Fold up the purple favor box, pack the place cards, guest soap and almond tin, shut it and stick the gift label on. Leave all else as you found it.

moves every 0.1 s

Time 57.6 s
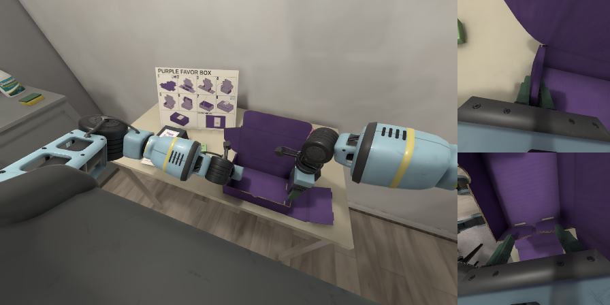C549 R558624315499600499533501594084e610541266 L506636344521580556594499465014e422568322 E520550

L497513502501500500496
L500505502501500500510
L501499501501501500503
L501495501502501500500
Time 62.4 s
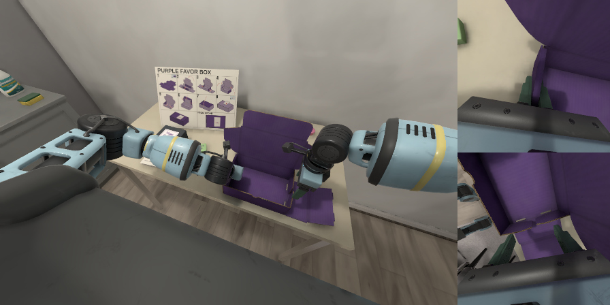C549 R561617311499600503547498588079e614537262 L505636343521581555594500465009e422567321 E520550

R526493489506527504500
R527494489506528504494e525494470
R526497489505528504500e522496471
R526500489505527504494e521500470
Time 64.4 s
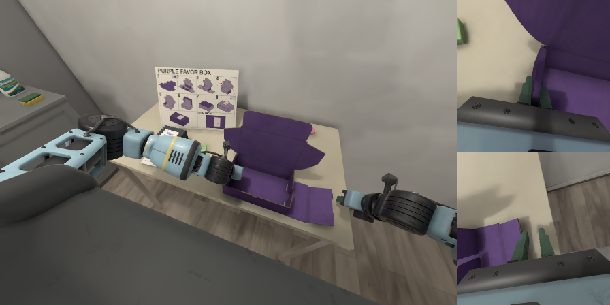C549 R603631305510588546593507465015e638549223 L505636344521581555594500465009e422567322 E520550

R501501500500500500479
R500501501
hold
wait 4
R500502501
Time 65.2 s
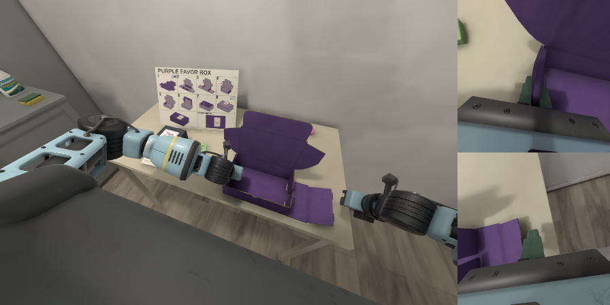C549 R603631305510588546593507465000e638549223 L505636344521581555594500465009e422567322 E520550

hold
R500501501
hold
hold
R498516502501500503500
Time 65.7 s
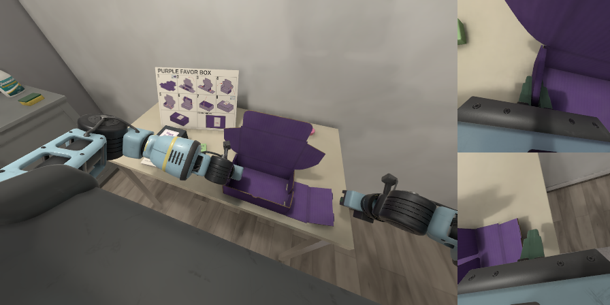C549 R603631305510588546593507465000e638550223 L505636344521581555594500465009e422567322 E520550

R495529503502499507500
R487524505503499509500
R480510508504500509500
R484498506504500511500
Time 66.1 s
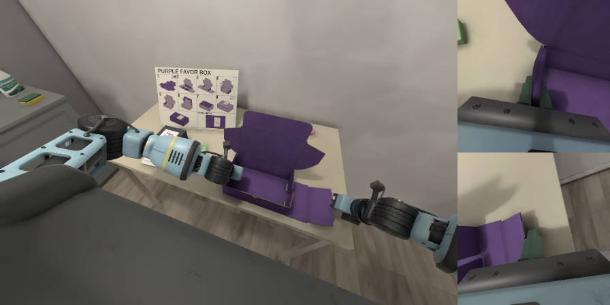C549 R597640307498586551591522466000e637555224 L505636344521581555594500465009e422567321 E520550

R492489503505500514520e504494489
R496479502505500514500
R496471503505500512535
R493468504503500507500
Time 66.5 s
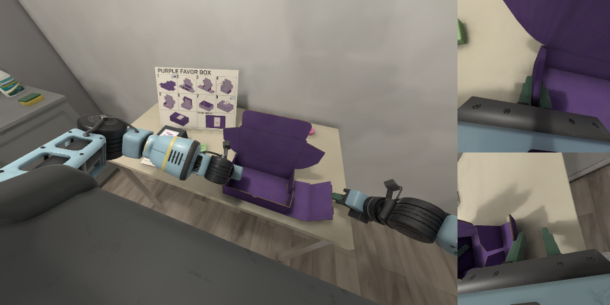C549 R595629308483580557585541468041e639552218 L505636344521581555594500465009e422567321 E520550

R489471505501500503530
R485474507501500503500
R481478509501500504526 L500508501502500500500
R477484510502500507500
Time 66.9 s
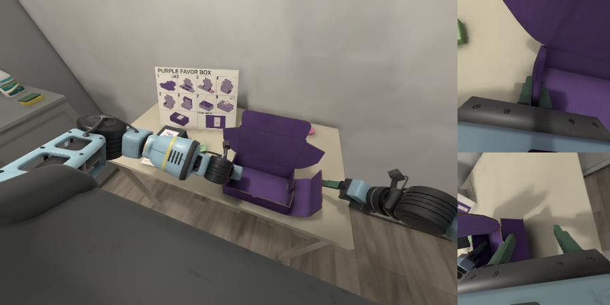C549 R587618311478578558583546469082e639548218 L505636344521581555594500465009e422567321 E520550

R472489511504499511500e498502509
R467496513505499514500e497508511
R462500515506500515500e494516515
R461505515505500514500
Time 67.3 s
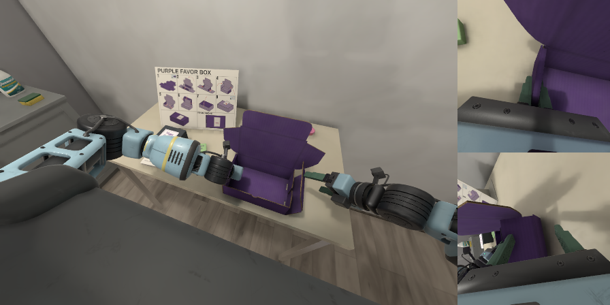C549 R572617317463567564571565473082e637552223 L505636344521581555594500465009e422567321 E520550

R463510514504499511500
R467514513501500504500
R473516511498500495496
R480516508495500487500e485507531 L500508501501500499500
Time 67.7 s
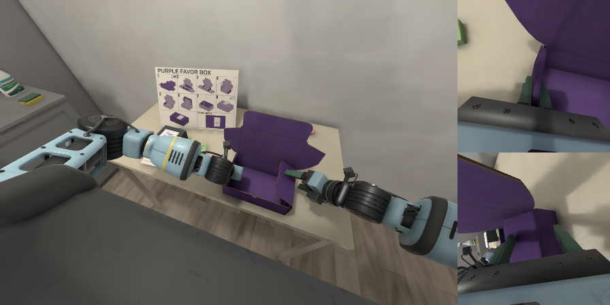C549 R558622322462567564571565473078e632562232 L505636344520581556594500465009e422567322 E520550

R486516506493500481496e483499535
R493517504492500479500e482496535
R498520503492500478496e480496534
R502521501491500476500e477495534
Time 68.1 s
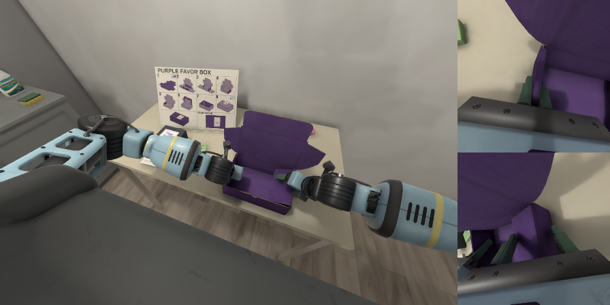C549 R556630323486582556587537468071e624561247 L505636344520581556594500465009e422567322 E520550

R504517500491500475496e474494534
R505515499492501475500e473496532
R504514499495501477496e474500527
R504508499500501485500e485501514
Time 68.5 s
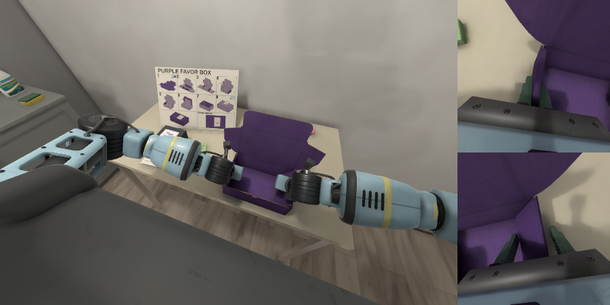C549 R557636322516586548594502465063e613560260 L505636344521581556594500465009e422567321 E520550

R505502499504501494496
R506499499506500497500
R507499499506500498496
R507499499504501499500
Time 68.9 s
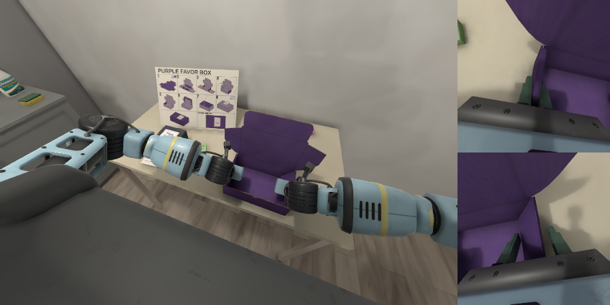C549 R559635321520581555594500465056e613561260 L506636344521581555593500464009e422567321 E520550

R507500499503501499496
R505501499
R504503499500500500496
R503504500
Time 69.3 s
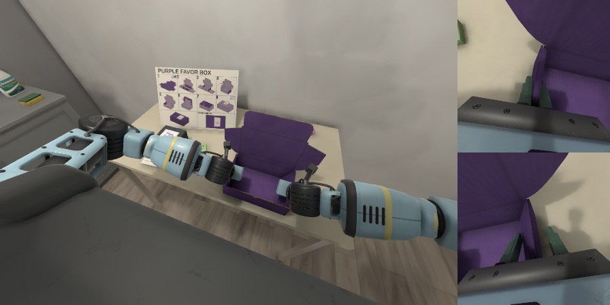C549 R560635321521580556594500465049e614562259 L506637344521581555593500464009e422567322 E520550

R503505500500500500496
R503506500
R503506500500500499496
hold
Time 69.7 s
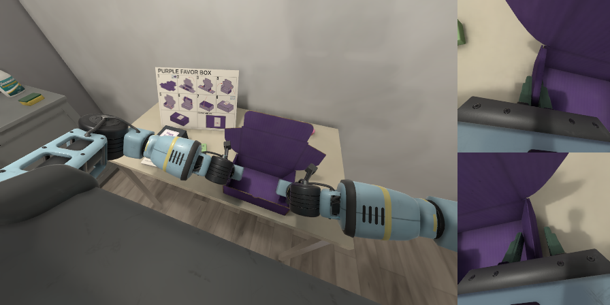C549 R560635321521580556594500465042e614562259 L506637344521581555593500464009e422567322 E520550

R503507500500500500496
R503508500
R504508500500500499496
R504509500
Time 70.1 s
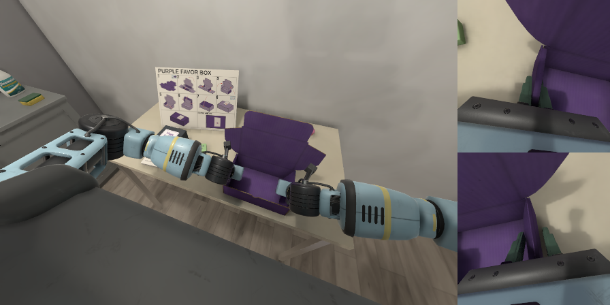C549 R560635321520580556594501465035e614562259 L506637344521581555593500464009e423567322 E520550

R505509500500500499496
R505510499
R505510500501500499496
R506511499
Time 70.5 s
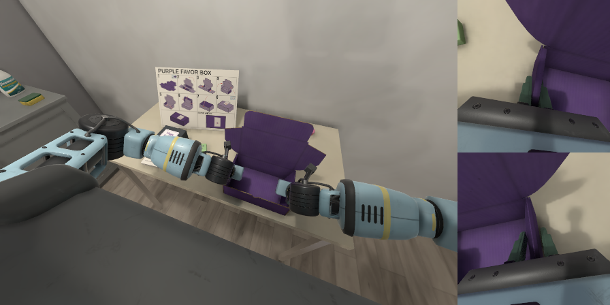C549 R560636321520581556594500465029e614562259 L506637344521581555593500464009e423567322 E520550

R506513499501500499496
R507516499
R509519499501500499496
R510522498e501509496
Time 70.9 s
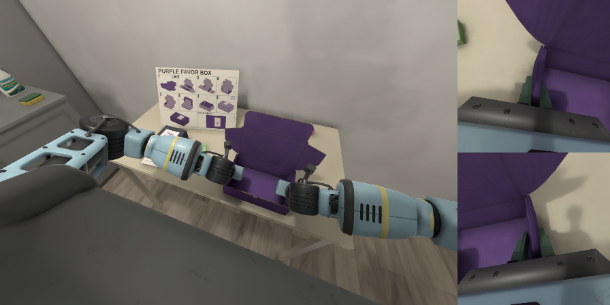C549 R560637321520581554594500465021e614563260 L506637344521581555593500464009e423567322 E520550

R511523498503500499496e502510496
R511521499503500499500
R509521499503499499496
hold
R509520499504499499496
hold
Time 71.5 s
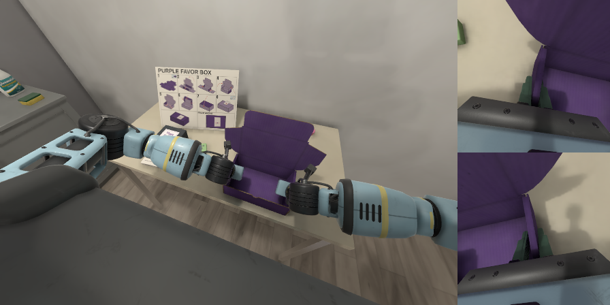C549 R561637321521582554593500464017e614562260 L506636344521581555593500464009e423567322 E520550

R509518499
R506512501
R502504502
R501498502
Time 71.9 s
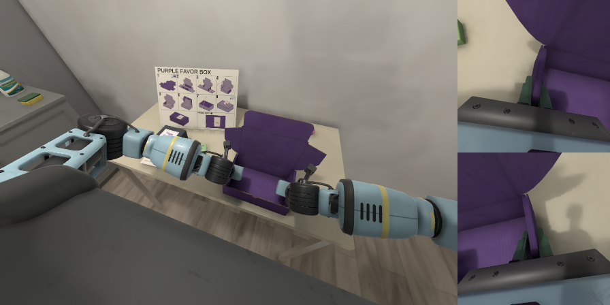C549 R560636320521582553593500463017e613562259 L505636343521581555593500464009e422567321 E520550

R501494502
R501495502
R501499502503498499497
R502502501
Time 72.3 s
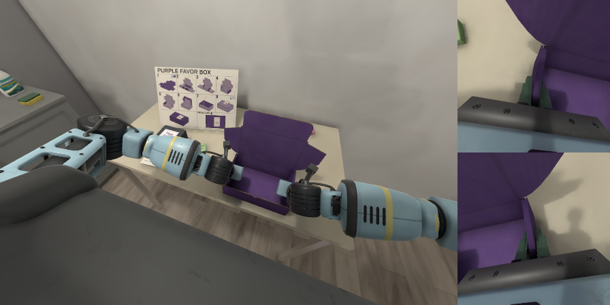C549 R561635320521580556594500465012e614562259 L505636343521581555594500465009e422567321 E520550

R500503501501499500497
R500503501
R499504501
R499505501
R499506501500499501497
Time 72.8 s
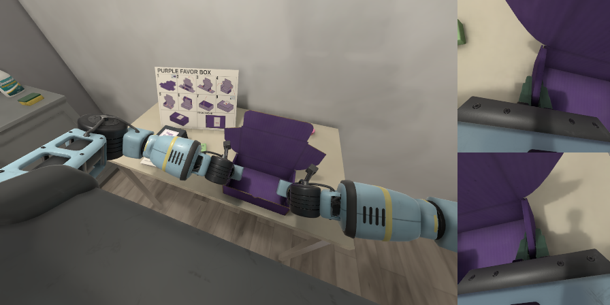C549 R561635321522580556593500464009e614562259 L505636344521581556594500465009e422567322 E520550

hold
R499507501
R500508501
hold
R500509501
R500510501
R501512501
R501513500e499503499
R502517500
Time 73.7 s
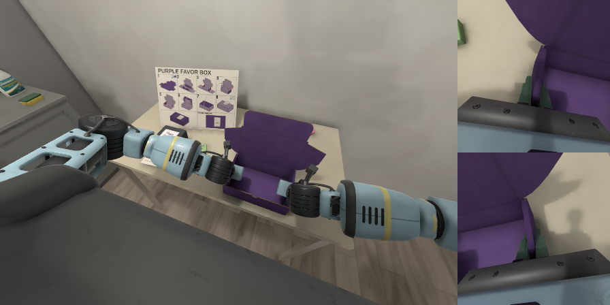C549 R561635321522580557593500464009e614562260 L506636344521581556594500465009e423567322 E520550

R503520500
R504523499
R504525499499498501507
R504524499
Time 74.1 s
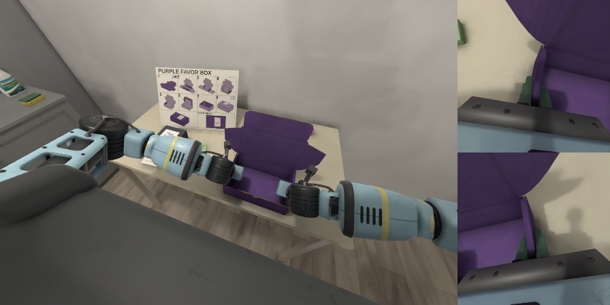C549 R561637321522580556593500464010e614563260 L506637344521581556594500465009e423567322 E520550

hold
R505521500
hold
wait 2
R506523500503498499510
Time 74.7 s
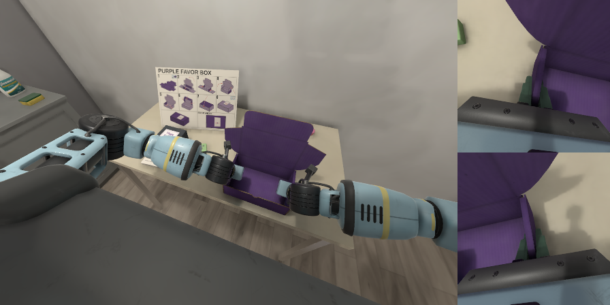C549 R561637321521582554593500464010e614562260 L506636344521581556594500465009e423567322 E520550

R506525500503498499504
R507525500
hold
hold
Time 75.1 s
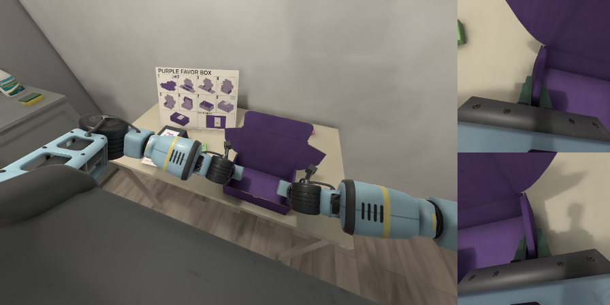C549 R561638321519583553594501465014e614562259 L506636344521581556594500465009e423567322 E520550

R508522501
R507518501
R505513502
R504508503
R503505503
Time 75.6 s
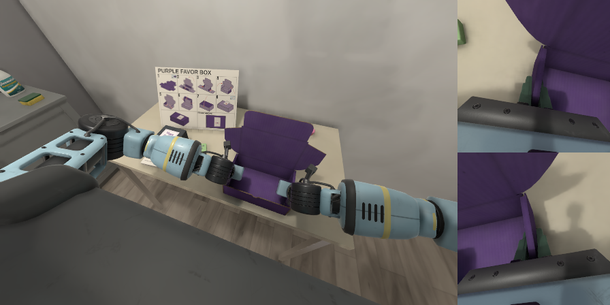C549 R561637320520583553594500465014e614562259 L506636344521581556594500465009e422567322 E520550

R502505503
R502506502
hold
R502507501502500499500
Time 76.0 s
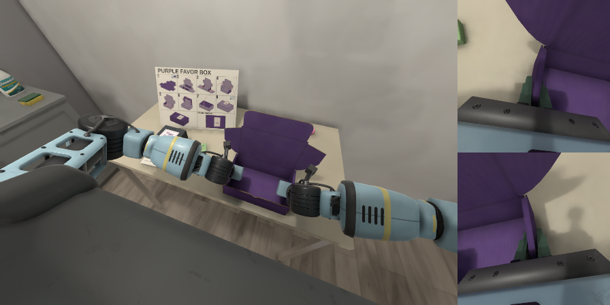C549 R561637321520581555594500465014e614563259 L505636344521581556594500465009e422567322 E520550

B501500501
B508499507
B520498517
B535496529
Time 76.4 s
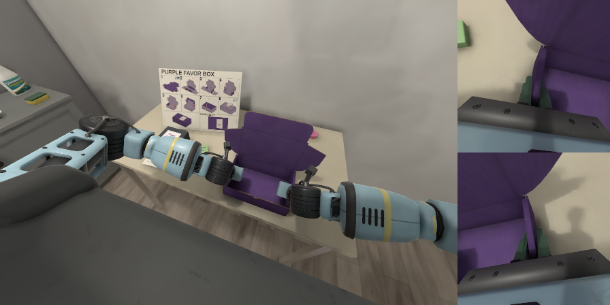C549 R561637321520580556594500465014e614563257 L506636344521581556594500465009e423568322 E520550

B547495539
B555495545
B559495548
B557495547
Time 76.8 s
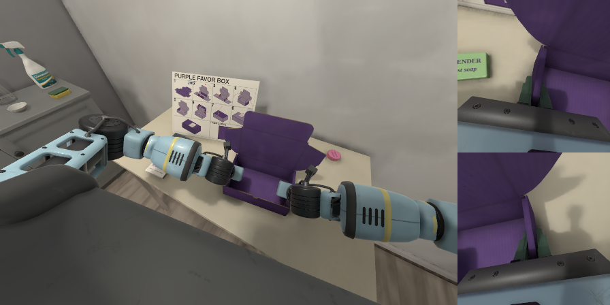C549 R561637320520581556594500465014e613563254 L506636343521581556594500465009e423567320 E520550

B551495543
B542496536
B531497526
B516498514
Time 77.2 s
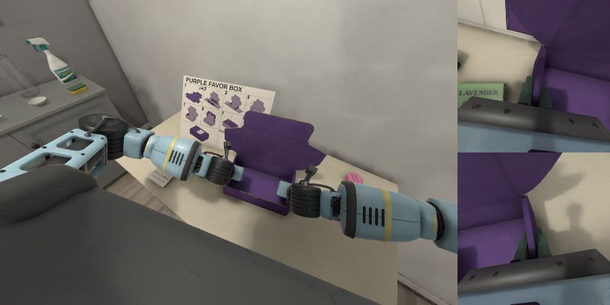C549 R561637320520581555594500465014e614563257 L506636343521581556594500465009e422567321 E520550

hold
hold
hold
hold
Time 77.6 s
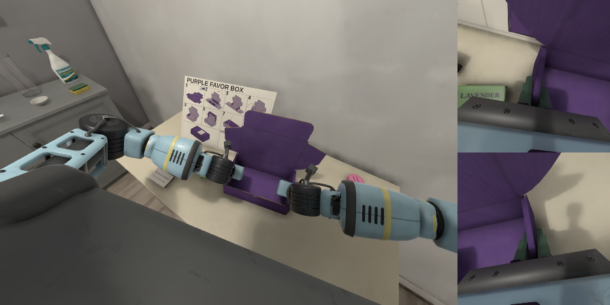C549 R561637321520581555594500465014e614563259 L506636344521581556594500465009e423567322 E520550

hold
R501499499500500500500 L503498497500500500506
R502497498500500500505 L506496495500500500509
R503495500 L507492496
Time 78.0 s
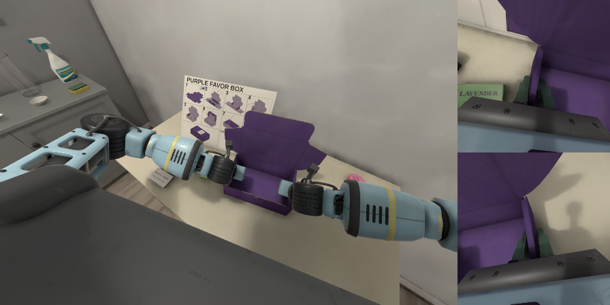C549 R562635320520582554594500465019e615562257 L507635342520581555594501465018e424567321 E520550

R501492499500500500506 L503490497499500500507
R499479497493501503500 L500479497492500503500
R497468493485501506500 L497468493484500506500e500472507
R494459486480500507500 L492456484479501508500e498464507
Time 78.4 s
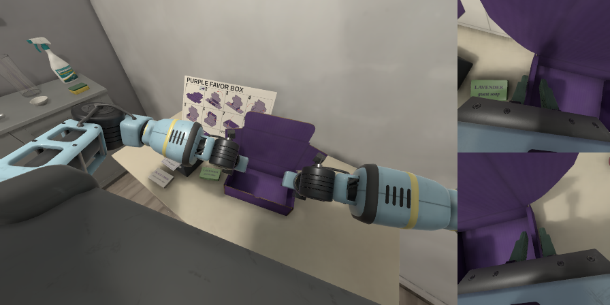C549 R561625318516590542593500464025e617555257 L507623340515590542594500465025e424560323 E520550

R494458479478499508500 L486453477477504509509e492466504
R506461477481500508500 L474462482485515507500e474473498
R522468477484500506500 L463476490494526503508
R533478475486500505500 L456488495499530501500
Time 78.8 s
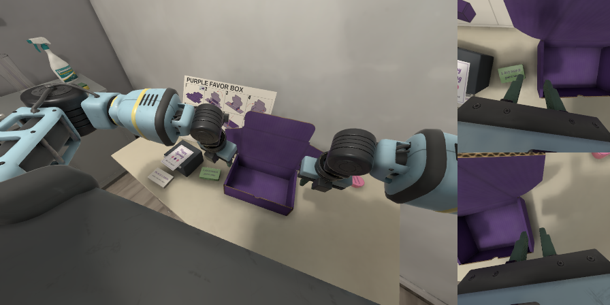C549 R566608308506598516594500465025e622544253 L494608333516596521581500441042e412548322 E520550

R540483474487500505500e524488466 L453493498500531500508
R544488472488500504500e522490465 L452499499500531500500
R541490474489500504500 L453501500500531500509
R525495483492500503500 L452504501500531501500
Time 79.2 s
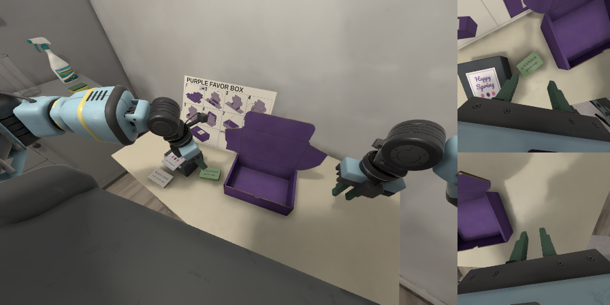C549 R584603297499600500594501465025e632540238 L473608333524596512545499411059e388546310 E520550

L452505502500531501508
R500501500 L451507503499531500500
L452507504500531500508
L452506503500532501500
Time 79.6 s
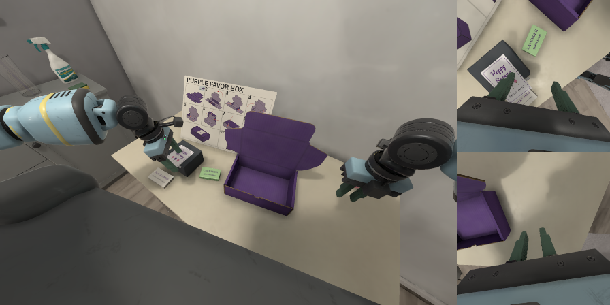C549 R584603296499600498594501465025e633540236 L452610334527596499500499400075e374545295 E520550

L453506502500532501509
L454507503500531500500
L456512503500530500500
L467527502500522500500
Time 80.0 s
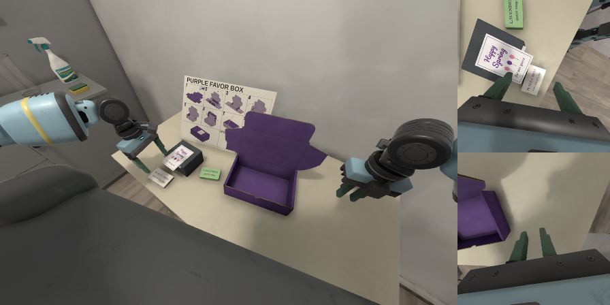C549 R584603296499600498594501465025e633540237 L434613334525596488461499408084e368545287 E520550

L481540500500512501500
L492529500500506501500
hold
L499507500499500501503
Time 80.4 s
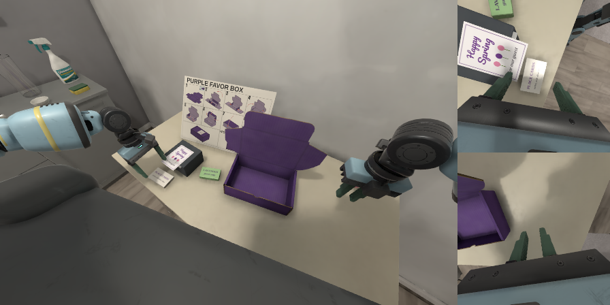C549 R584603296499600498594501465025e632540237 L429622335524596486450500413084e368547288 E520550

L499507500
hold
hold
L499497500
L496489500499499502496
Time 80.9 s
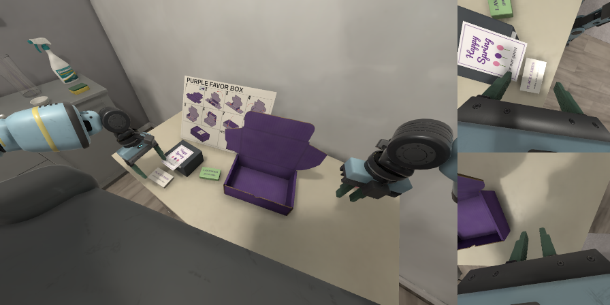C549 R584603296499600498594501465025e632540237 L429622334524596486450500414087e368546287 E520550

L484489508500500501500
L473498514500501500496
L480516510
L495529503501500500496e504502507
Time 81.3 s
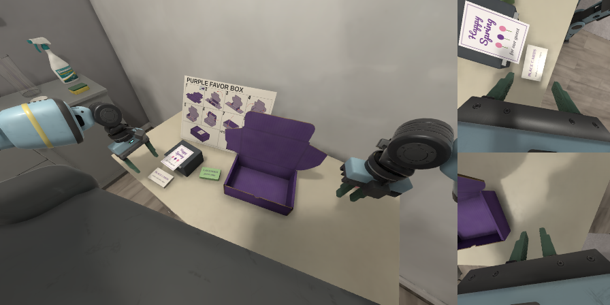C549 R584603296499600498594501465025e633540237 L421622338524596486449500414078e367546286 E520550

L501522499
L501506500
hold
hold
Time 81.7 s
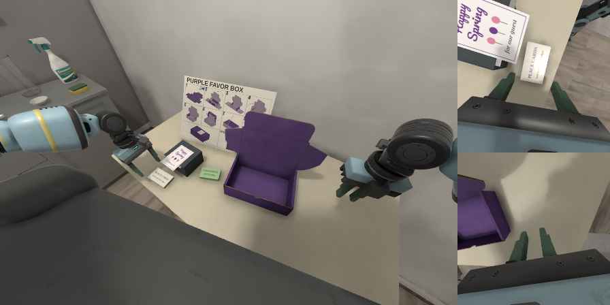C549 R584603296499600498594501465025e633540237 L421628338524596487449500414074e368546287 E520550

hold
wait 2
L500499499
hold
hold
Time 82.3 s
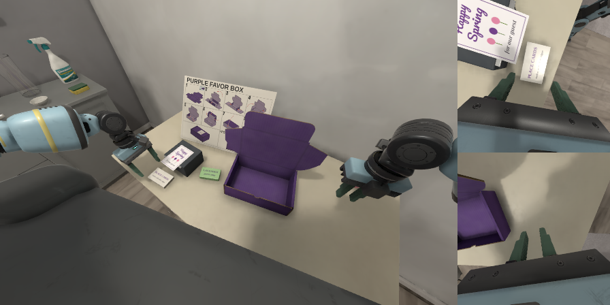C549 R584603296499600498594501465025e633540237 L421628338524596487449500414074e368546287 E520550

hold
L504517498499500500497
L508531496
L508529496500500500500
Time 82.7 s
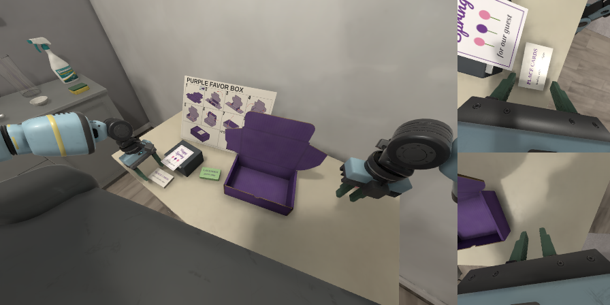C549 R584603296499600498594501465025e633540237 L423636337523596486449500414071e369548289 E520550

L505518498501499500496
L502509498
L500502499500500500496
L500500500
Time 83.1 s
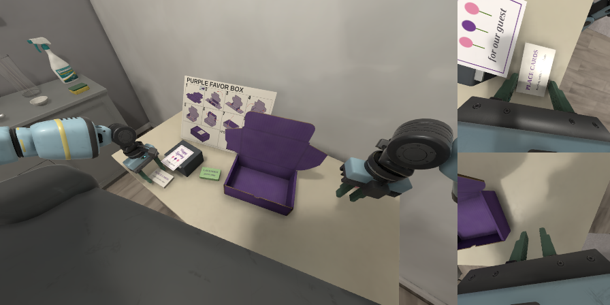C549 R584603296499600498594501465025e633540237 L424639336524596486450500413063e370550290 E520550

L500500501500500500496
hold
L500500500500500500496
hold
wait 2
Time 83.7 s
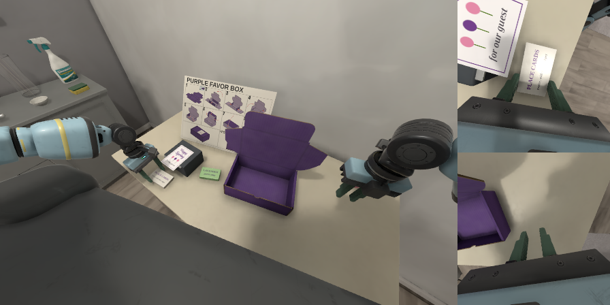C549 R584603296499600498594501465025e633540237 L424639337524596486450500413057e371550291 E520550

L500498499500500500496
L496490499
L492480499
L490468498
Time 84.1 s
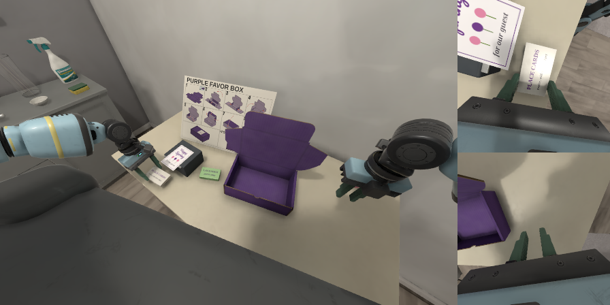C549 R584603296499600498594501465025e633540237 L423635336524596487450500413057e369548288 E520550

L492459498
L505455496500496500500
L523458494500490500500
L541472492499483500500
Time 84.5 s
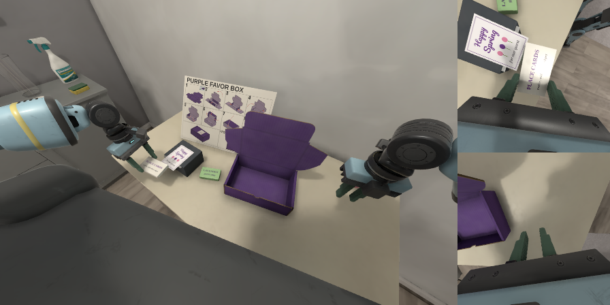C549 R584603296499600498594501465025e633540237 L428615334525596490460501408057e365544283 E520550

L555486489499478499500
L560493489500477499500
L561493490500476499500e518499528
L561493491500475499500e525498534
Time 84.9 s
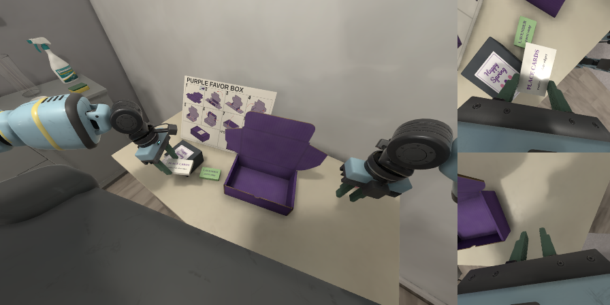C549 R584603296499600498594500465025e633540237 L454611330527596499494501400057e371545292 E520550

L561492492500475499500e532503537
L561493491499476499500e538504539
L560493492499476499500
L560493492499475499500
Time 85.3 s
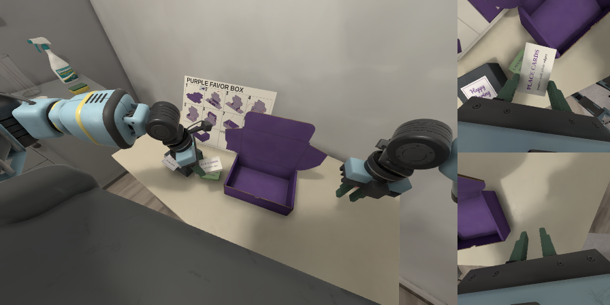C549 R584603296499600498594500465025e633540237 L481608326526596509530500405057e388546309 E520550

L560493492500475499500
L560495492500475499500e564501532
L560498491499475499500
L559503490499476500500
